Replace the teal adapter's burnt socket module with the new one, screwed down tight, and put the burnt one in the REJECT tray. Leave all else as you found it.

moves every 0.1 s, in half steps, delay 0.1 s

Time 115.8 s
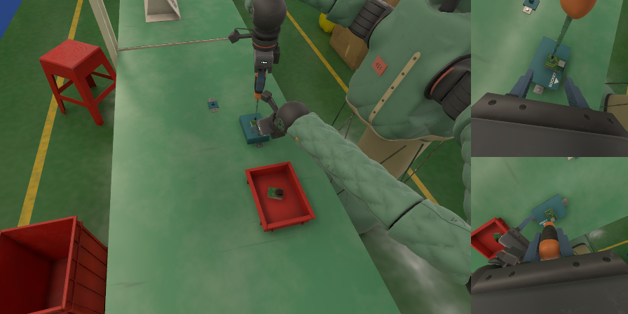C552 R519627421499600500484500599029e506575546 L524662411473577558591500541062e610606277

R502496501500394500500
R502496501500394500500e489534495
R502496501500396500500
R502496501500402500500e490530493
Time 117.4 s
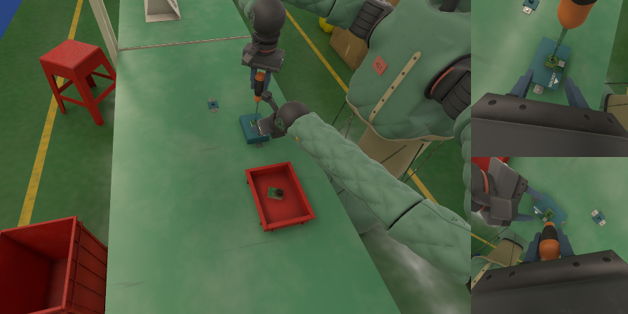C552 R519630421499600500411499545029e503584545 L524662411473577558591500541062e610606277

R502504501500602500500
R502504501500606500500e506478499
R501504503500604500500
R501504503500606500500
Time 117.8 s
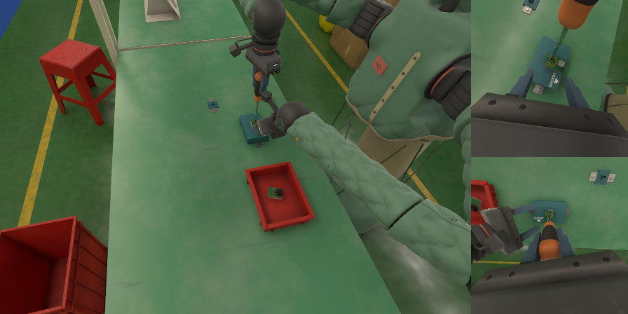C552 R519631421500600501467499595029e505578545 L524663411473577558591500541062e610606277

R501504503500608500500e506480499
R502504501500608500500
R503504502500606500500e507476497
R502504501500606500500
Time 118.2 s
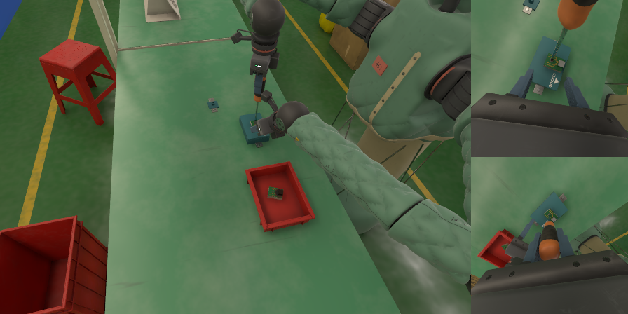C552 R519631421500600501545499589029e507572546 L524663411473577558591500541062e610606277

R502504501500606500500e507478497
R502504501500606500500
R503504502499608502500e509474497
R503504502499606502500
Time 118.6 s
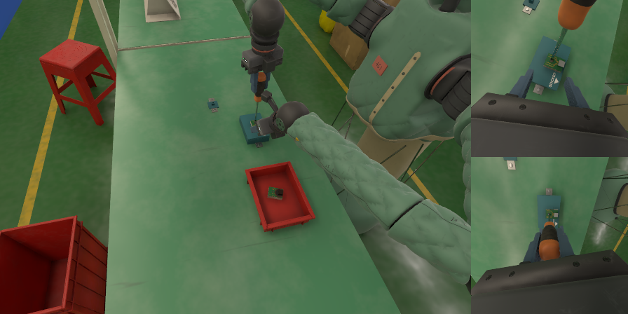C552 R519631421500600500595499530029e509565546 L524663411473577558591500541062e610606277

R502502501500606500500e509474494
R502502501500606500500
R502502501500604500500e511472491
R502502501500606500500
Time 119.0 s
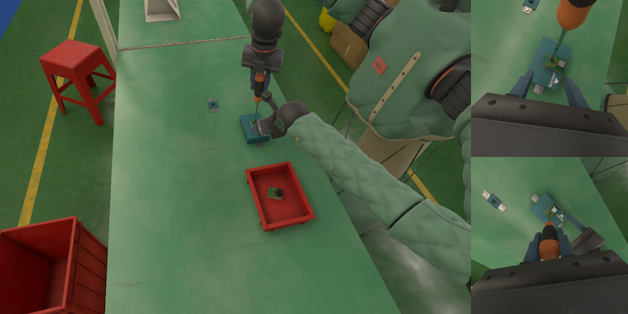C552 R519631421500600500588500453029e513558546 L524663411473577558591500541062e610606277

R502502501500604500500e512468489
R502502501500604500500
R502502501500606500500e514466487
R502502501500606500500
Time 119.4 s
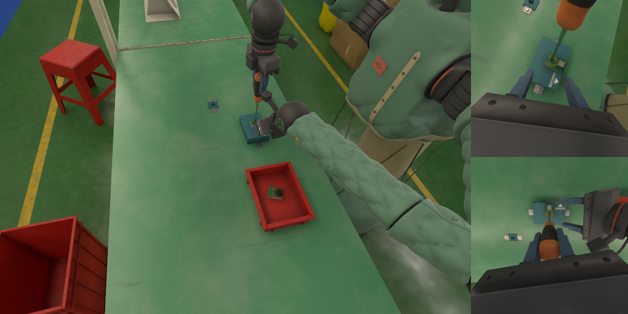C552 R519631421500600500528500404029e517549544 L524662411473577558591500541062e610606277

R502502501500604500500e519464484
R502500501500596500500
R502492501500562500500
R502482501500514500500
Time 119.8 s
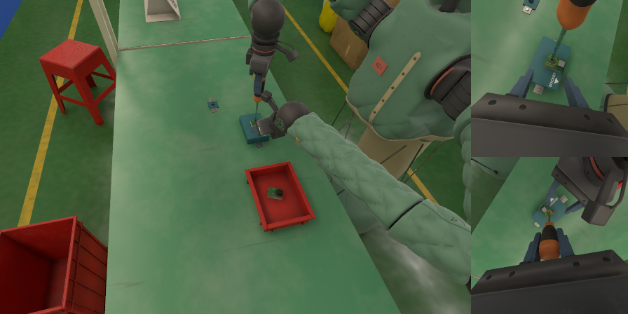C552 R519631421500600500464500407029e522541542 L524663411473577558591500541062e610606277

R501482503498460499500
R502490504497416501500e475540505
R502496504499398502500e471546504
R503496502500394500500
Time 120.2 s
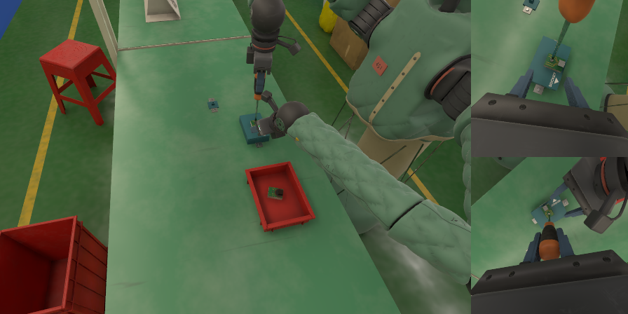C552 R519629421500600499514499401029e519546545 L524662411473577558591500541062e610606277

R503496502500394500500e471550499
R502496501500394500500
R502496501500394500500e476546500
R501498503500398500500
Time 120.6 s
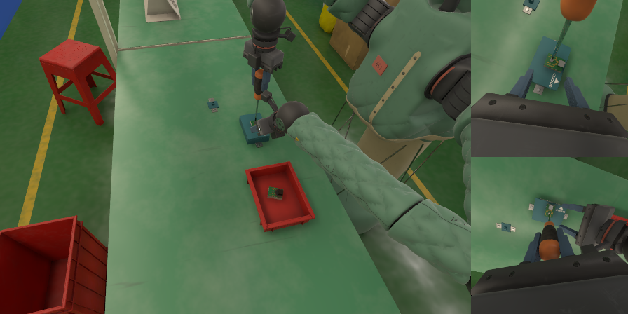C552 R519628421500600500580500441029e514556546 L524663411473577558591500541062e610606277

R501496503500396500500e478544500
R502496501500394500500
R503496502500396500500e482538495
R502496501500392500500
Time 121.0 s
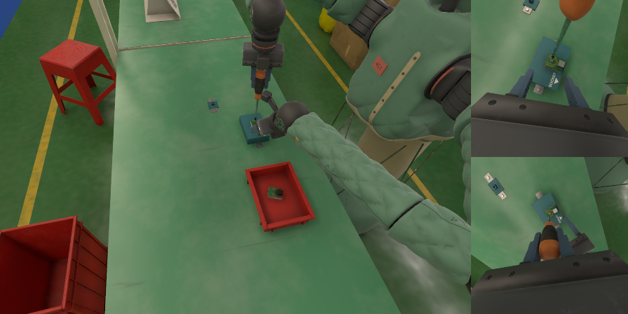C552 R519628421500600500599500514029e510563546 L524663411473577558591500541062e610606277

R501496503500392500500e482540495
R501498503500396500500
R502496501500394500500e485538494
R502496501500394500500
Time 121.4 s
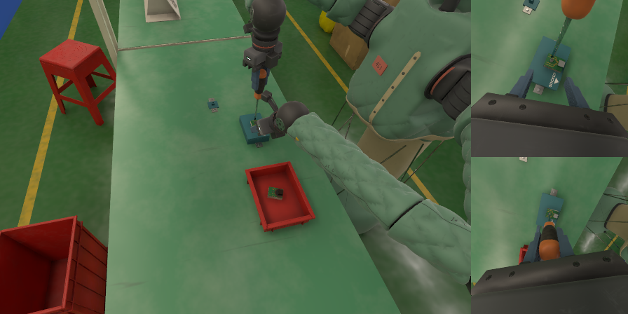C552 R519628421500600500558500581029e507571546 L524663411473577558591500541062e610606277

R503496502500394500500e486536495
R502496501500396500500
R502496501500396500500e487534491
R502496501500396500500
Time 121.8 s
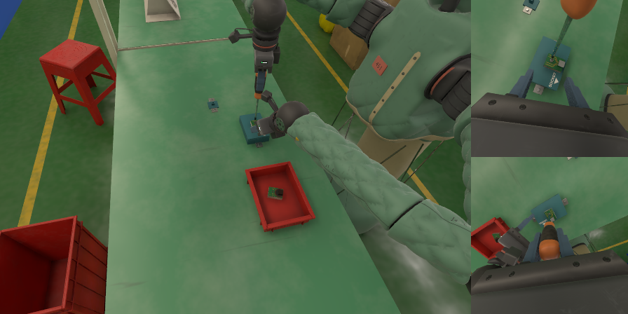C552 R519628421500600500483500599029e505577546 L524663411473577558591500541062e610606277

R501496503500396500500e489534495
R502496501500394500500
R502496501500392500500e488536492
R502496501500404500500
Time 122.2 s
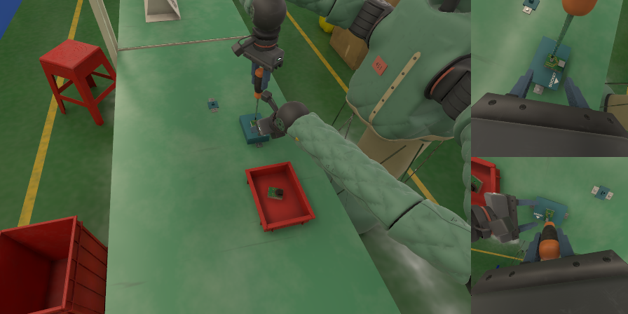C552 R519627421500600500418500557029e503583545 L524663411473577558591500541062e610606277

R502496501500438500500
R503498502502478501500
hold
hold
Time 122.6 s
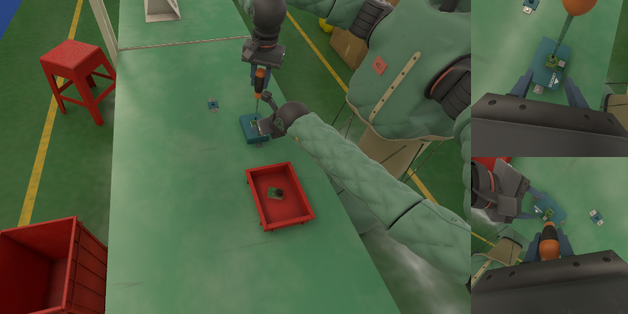C552 R519627421499600500405499532029e502586544 L524663411473577558591500541062e610606277

R502504501498500499500
R502512501e498508499
R501512503e498508499
R502508501
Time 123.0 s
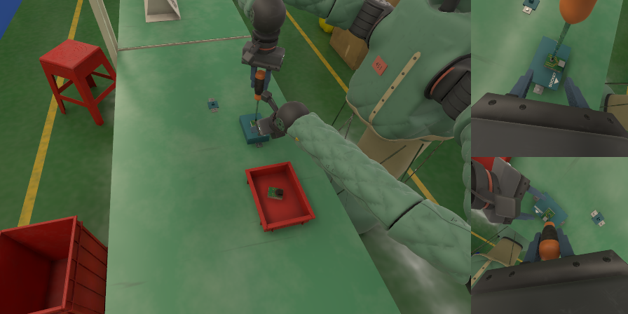C552 R519630421500600500405500532029e503586545 L524663411473577558591500541062e610606277

R502508501
R502506501500508500500
R502504501500544500500
R502502501500582500500e502490501
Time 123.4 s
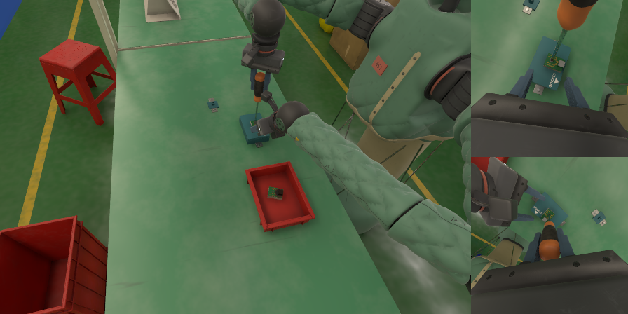C552 R519631421500600500411500545029e502586545 L524662411473577558591500541062e610606277

R502502501500602500500
R502502501500608500500e504482501
R502502501498610499500
R502502501498606499500e506480499
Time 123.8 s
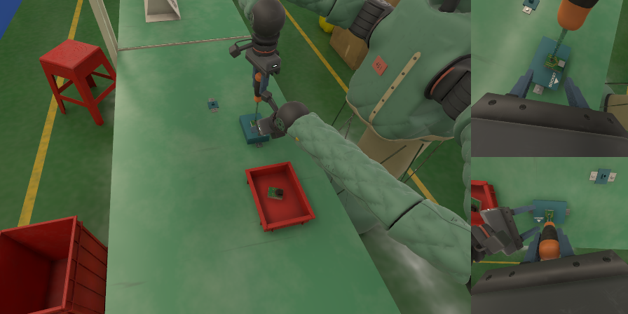C552 R519631421500600500468500595029e504581545 L524663411473577558591500541062e610606277

R502502501500606500500
R502502501499606502500
R502502501499608502500e506480499
R502502501500606500500
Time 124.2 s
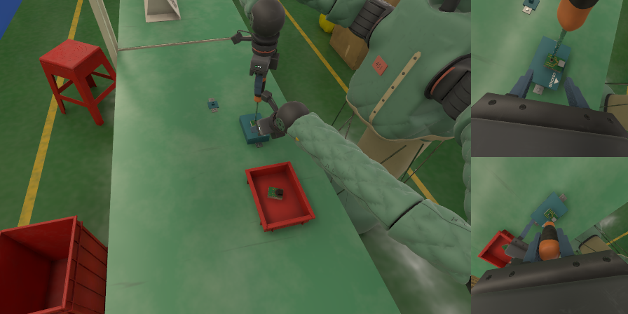C552 R519631421500600500546499589029e506575546 L524663411473577558591500541062e610606277

R502502501499606502500e508476498
R502502501499606502500
R502502501499606502500e508476498
R502502501499608502500
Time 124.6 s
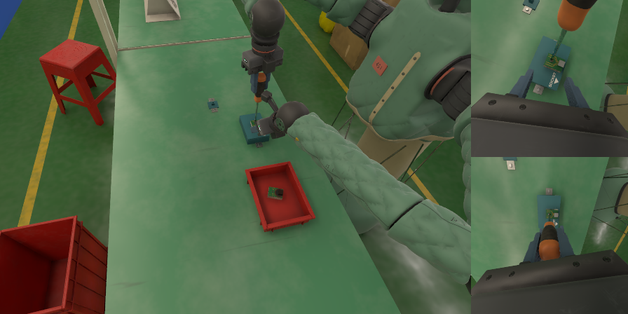C552 R519631421500600500595500530029e508568546 L524663411473577558591500541062e610606277

R502502501499608502500e509472497
R502500501500598500500
R502492501500564500500
R502482501500516500500
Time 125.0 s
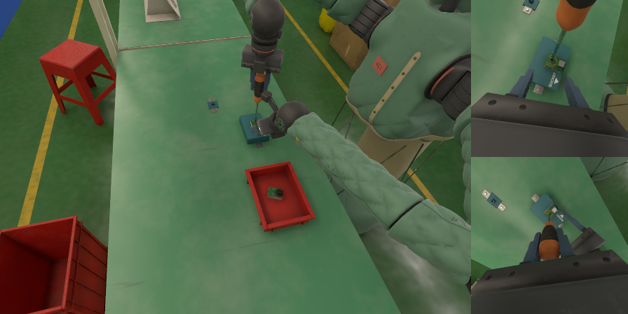C552 R519631421500600500593500464029e511562546 L524663411473577558591500541062e610606277

R502482501499460502500e494510498
R503490502499416502500e487526498
R502494504500398500500e483538496
R501496503501396498500
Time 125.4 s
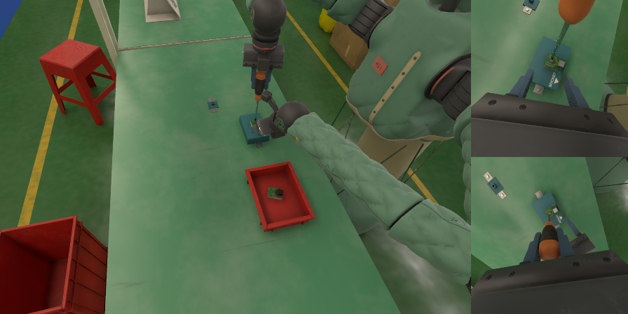C552 R519629421500600500599500514029e509565546 L524662411473577558591500541062e610606277

R502496501500396500500e483540493
R502494501500394500500
R502494501500394500500e485536497
R501496503500394500500
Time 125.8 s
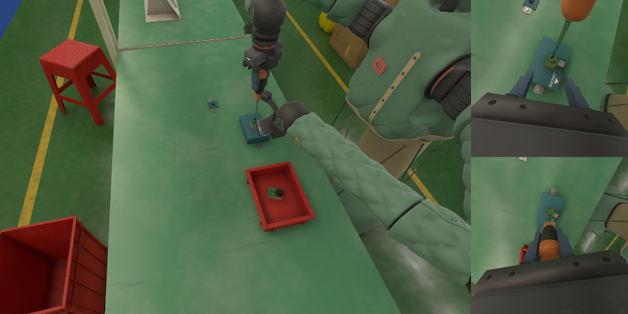C552 R519628421500600500559500581029e507573546 L524662411473577558591500541062e610606277

R502496501500396500500e486536495
R503498502500396500500
R502494501500394500500e488534492
R501496503500394500500
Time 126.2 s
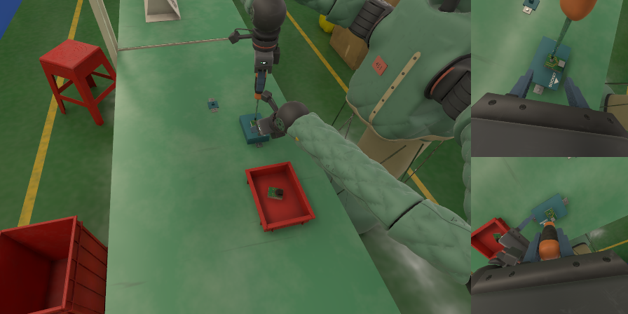C552 R519628421500600500484500599029e505579546 L524663411473577558591500541062e610606277

R502494501500394500500e488532492
R503496502500396500500
R502496501500392500500e490532490
R502498501500402500500
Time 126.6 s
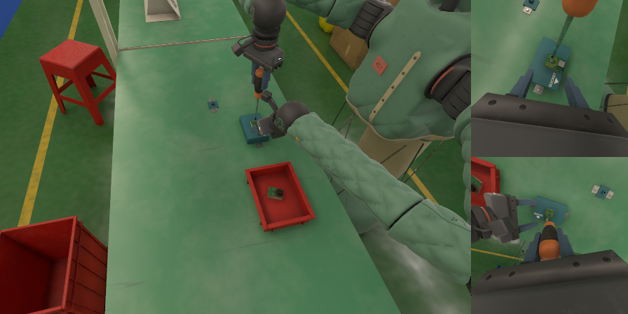C552 R519628421500600500418500557029e503585545 L524663411473577558591500541062e610606277

R502496501500438500500
hold
hold
R503496502500500500500
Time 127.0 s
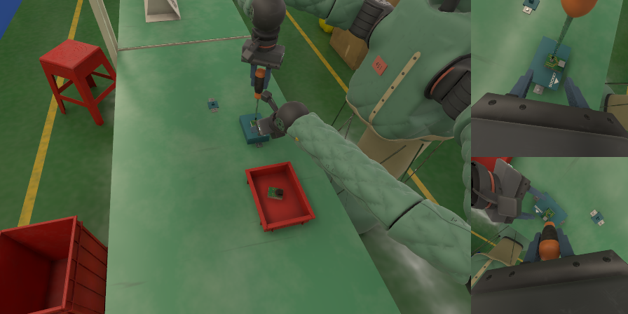C552 R519627421500600500406500533029e502587544 L524663411473577558591500541062e610606277

hold
R501504503
R501512503
R501512503
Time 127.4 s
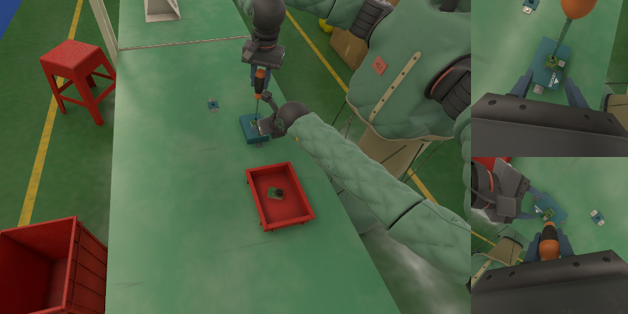C552 R519629421500600500405500533029e502588545 L524663411473577558591500541062e610606277

R502510501e498508496
R502508501e498508496
R503506502500506500500e498508496
R502502501500544500500e500496500
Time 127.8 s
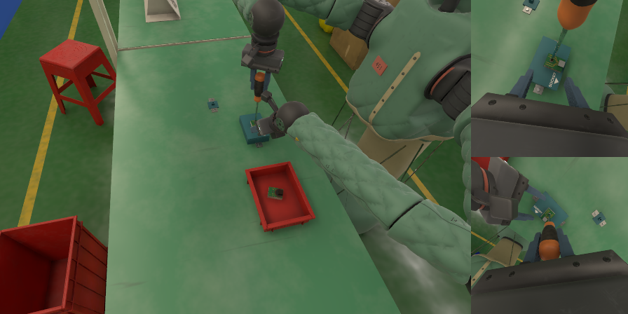C552 R519631421500600500406500534029e502589545 L524662411473577558591500541062e610606277

R502502501500586500500
R502502501500606500500
R502502501500610500500e504482501
R502502501500608500500
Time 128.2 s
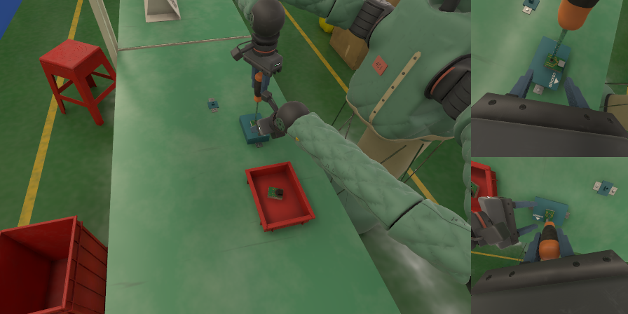C552 R519631421500600500452500588029e503584545 L524663411473577558591500541062e610606277

R502502501500608500500e504482501
R502502501500610500500
R502502501500608500500e506478499
R502502501499608502500
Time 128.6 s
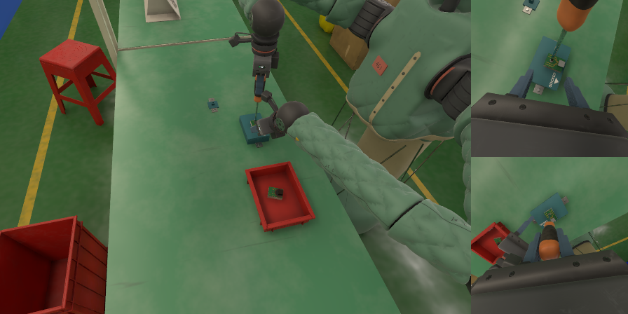C552 R519631421501600500531500595029e505578546 L524663411473577558591500541062e610606277

R502502501499608502500e507476500
R502502501500608500500
R502502501500608500500e507476497
R502502501499608502500
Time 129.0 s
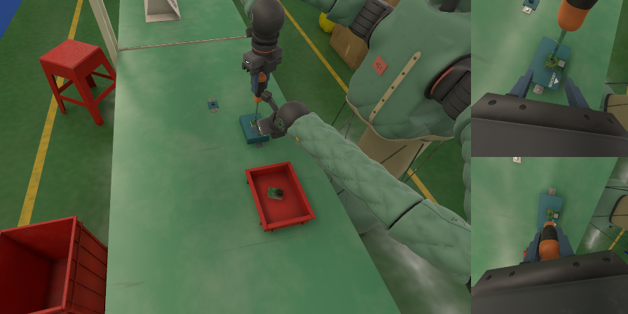C552 R519631421500600500590500543029e507571546 L524663411473577558591500541062e610606277

R502502501499610502500e508474496
R501502503500608500500
R501502503500608500500e510472492
R502502501500608500500
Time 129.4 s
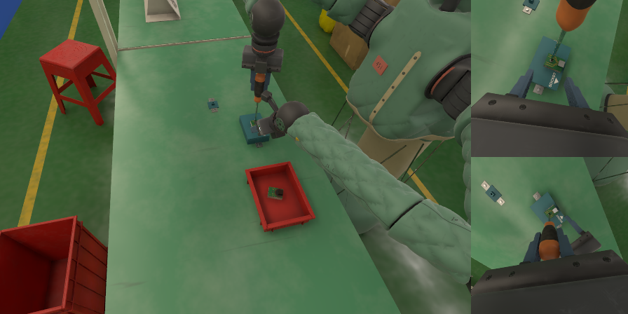C552 R519631421500600499593500463029e510564546 L524663411473577558591500541062e610606277

R502502501500608500500
R502502501500610500500e512468489
R502502501500610500500
R503502502502610501500
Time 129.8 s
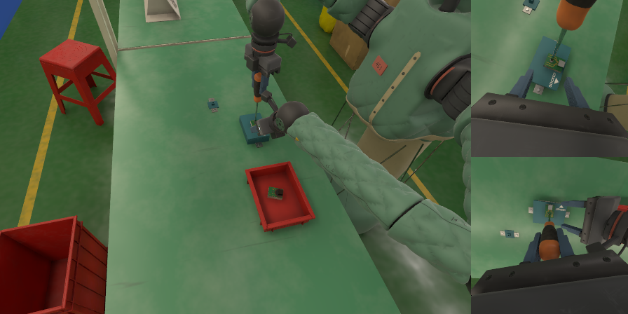C552 R519631421500600500538500407029e514556545 L524663411473577558591500541062e610606277

R503502502500602500500e513468485
R501502503500564500500
hold
hold
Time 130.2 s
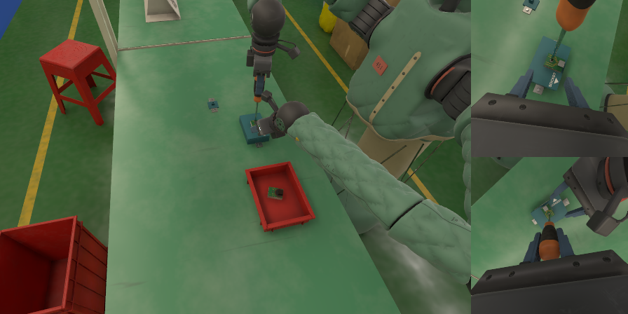C552 R519631421500600500490500400029e516551545 L524662411473577558591500541062e610606277

R502500501500502500500
hold
R503500502499508502500
R503500502499540502500
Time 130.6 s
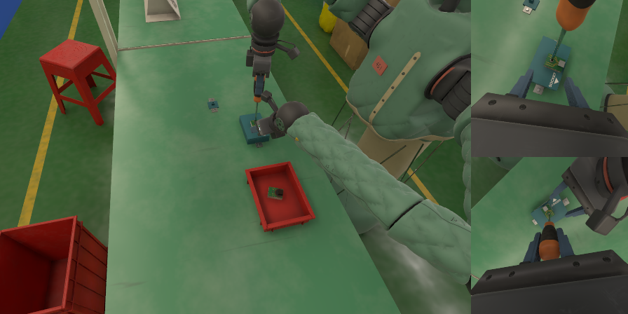C552 R519631421500600500488500401029e516550545 L524663411473577558591500541062e610606277

R502500501500576500500
R502502501500592500500e514468480
R502502501500596500500
R502502501500596500500
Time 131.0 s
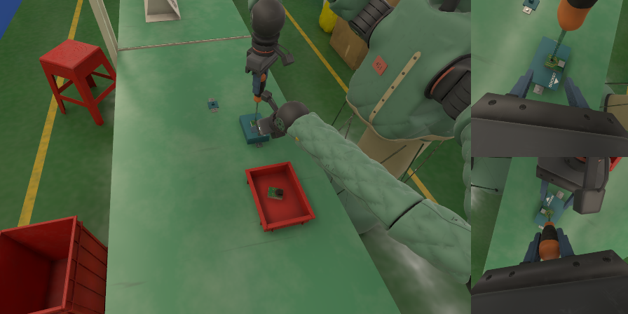C552 R519631421500600500433500426029e520543543 L524662411473577558591500541062e610606277

R501502503500592500500
R501502503500558500500e511480484
R501502503500526500500
hold
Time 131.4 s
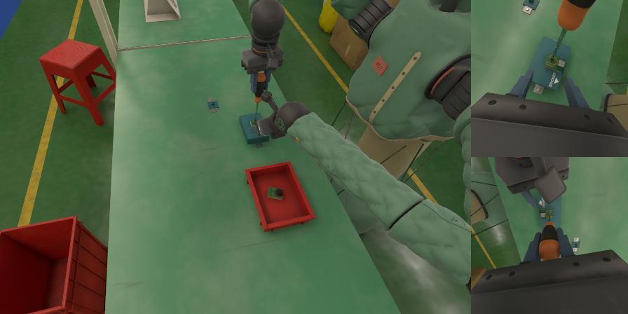C552 R519631421500600501408500460029e524538541 L524663411473577558591500541062e610606277

hold
R503500502500496500500 L506480502502494501503
R503500502500490500500 L513460499503486502500e517478493
R503492502499490502500 L521438495503478502500
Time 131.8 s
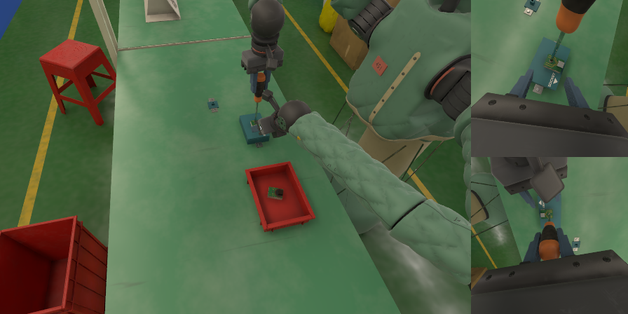C552 R519631421500600501409500459029e524538541 L524660411471576558590500544062e611606276

R502482504 L525422495503472502500
R501472503 L525418495505470503500
R501470503500492500500 L525420493505470503500
R502480501501454498500 L523424492505472503500e529466493
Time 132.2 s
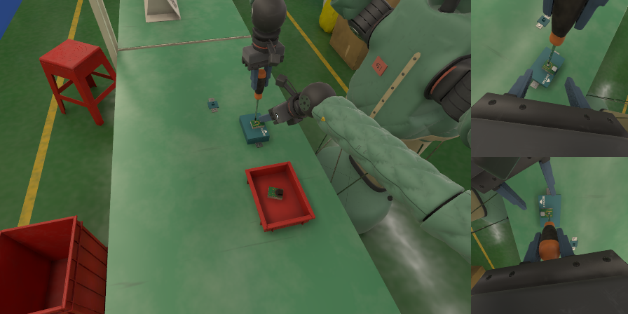C552 R519627421499600500411500454029e524537543 L530642408456573552577500564065e620596273

R502492501500416500500 L521432495505474503500e522468496
R501500503500400500500 L514452497502482504500
R501500503500398500500 L510470500501490503500
R501498503500398500500e473548501 L506484502500494500500
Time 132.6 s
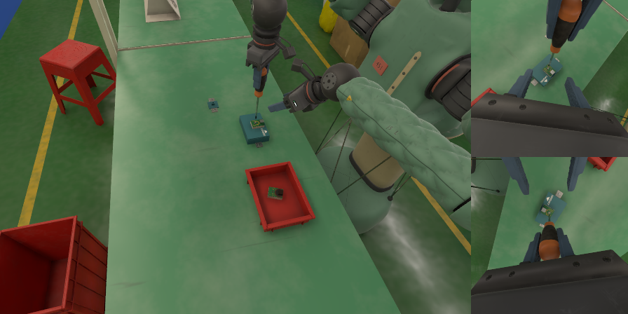C552 R519626421500600500461500408029e519546545 L533631407447571547567501574065e625590273

R502498501500394500500
R502496501500394500500e474546499
R502498501500396500500
R502498501500396500500e477544501
